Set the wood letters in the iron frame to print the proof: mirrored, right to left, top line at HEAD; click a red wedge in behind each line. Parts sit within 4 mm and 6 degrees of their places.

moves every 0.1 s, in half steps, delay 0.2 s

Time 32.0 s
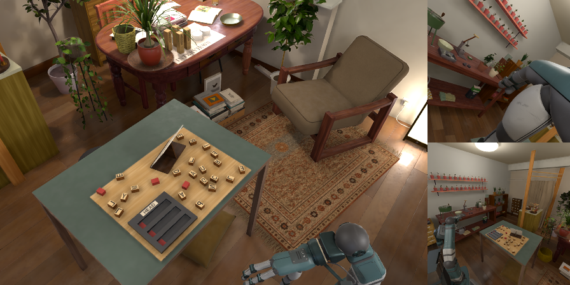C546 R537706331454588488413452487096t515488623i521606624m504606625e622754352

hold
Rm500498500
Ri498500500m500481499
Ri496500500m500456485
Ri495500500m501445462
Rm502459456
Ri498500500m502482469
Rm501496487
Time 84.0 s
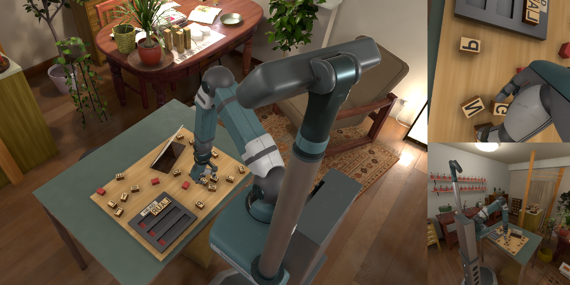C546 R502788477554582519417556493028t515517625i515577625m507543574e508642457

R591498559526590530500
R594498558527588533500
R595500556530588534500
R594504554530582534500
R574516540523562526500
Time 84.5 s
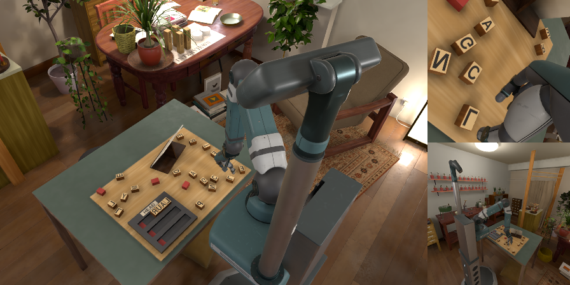C546 R524788492536593499435526571028t515517625i515577625m507543574e529643466

R550526526516538519500
R524520514509518509500
hold
hold
hold
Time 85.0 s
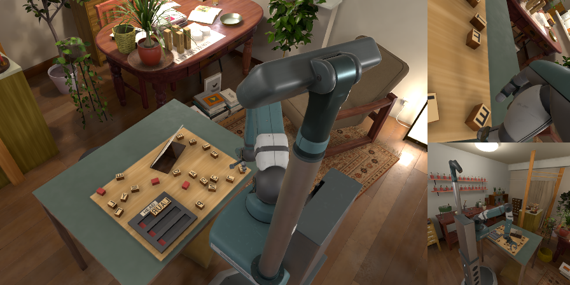C546 R539792501515599503475500597028t515517625i515577625m507543574e542651472

R502514501
R499528502t500506500i500495500
R498532504
R499526502t500506500i500495500
R500516500t500505500i500495500
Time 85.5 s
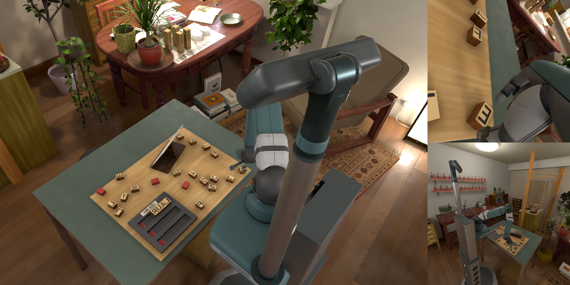C546 R540795501515599504475500597027t515518625i515576625m507543574e543654473

Rt500505500i500495500
Rt500500499i500494500
Rt501503499i501496499
Rt500504499m500500498
Rt501507499i501496499m500500497
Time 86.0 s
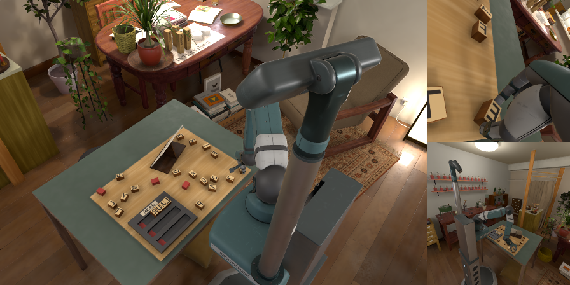C546 R539798502515599504475500597018t515524625i514570626m507543574e542658475

R500500500501504503500t500506499m500500497
R504500502497530521500m500500497
R508502502496558540500
R511502501501570549500
R511504496506570552500
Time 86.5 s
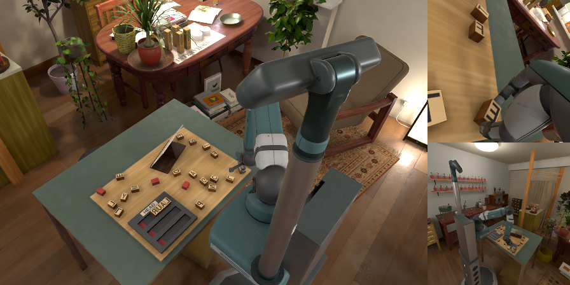C546 R539799502509600502483500599017t515524624i515570625m507543570e543658475

R509504495512566550500
R507500495515556543500
R504474497507518514500
R494448499494478484500
R466444484490460475500
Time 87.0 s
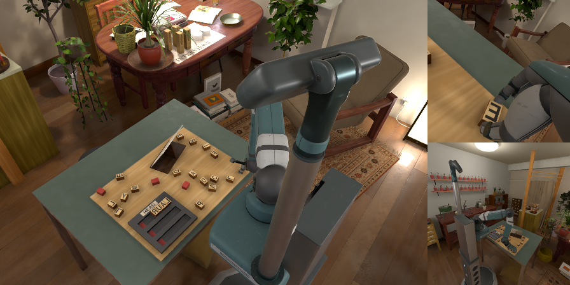C546 R540799502469594515543500590017t515524624i515570625m507543569e547663476

R436458463490458480500
R412478447492462489500
R399492438495464496500
R394500434496466498500
R393502431496466500500t501504499m500500499
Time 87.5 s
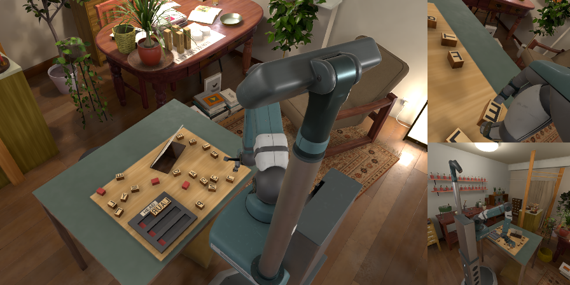C546 R529788494480598502516501599017t515524624i515570625m507543569e538649471

R390500430496464500500
R389500431496462500500
R389500431496462498500
R390500430496462498500
R390500430496462498500
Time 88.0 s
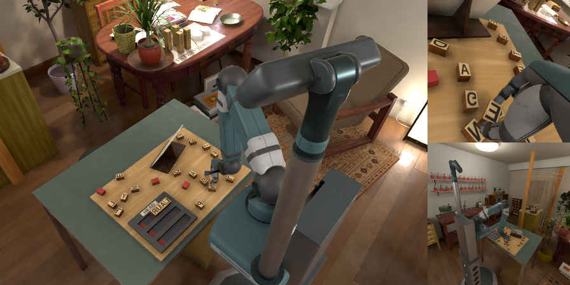C546 R502788476483598492483505598017t515524624i515570625m507543568e515648464

R388500429496462498500
R389500427496462498500
R387500426496464498500
R388500429496466498500
R389500427498466499500
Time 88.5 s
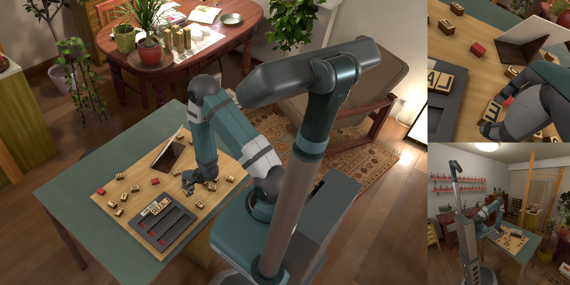C546 R475788458489598484450508586017t515524624i515570625m507543568e493647448

R389502425498468499500
R395504428496472498500
R417510442498478499500
R443516462498486499500
R470512479
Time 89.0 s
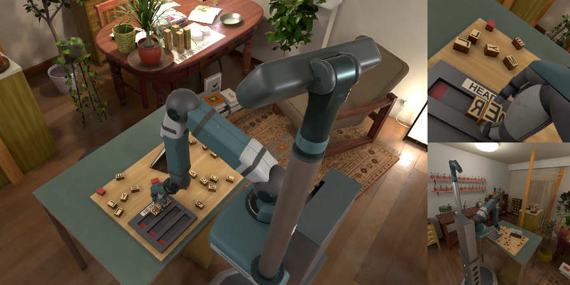C546 R447789440497598480427512567017t515524624i515570625m507543568e480647430

R489504490499498502500
hold
hold
R502510501498504504500
R505518503497508505500
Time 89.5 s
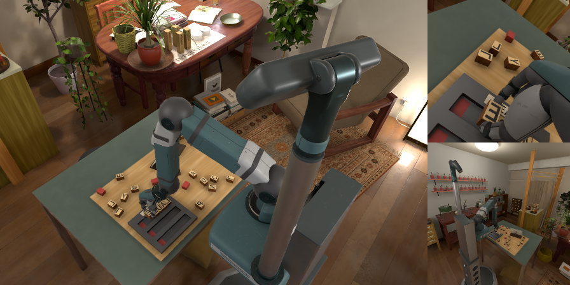C546 R440791434499598479423512562017t515524624i515570625m507543568e476649426

R505520503497508505500
R503518504
R501512503
R499508502
R498504504
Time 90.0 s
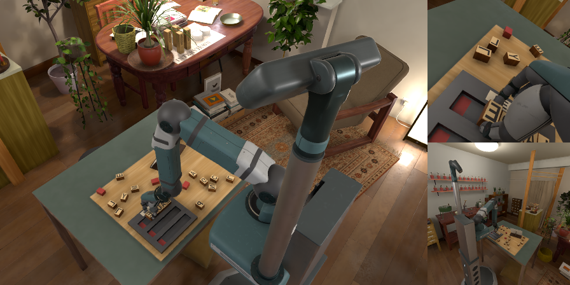C546 R440795435494597478426511566017t515524624i515570625m507543568e474653427

R497504505502500501500
R501506503504500506500
R504510500506500512500
R509510500507502514500
R509506500506502516500
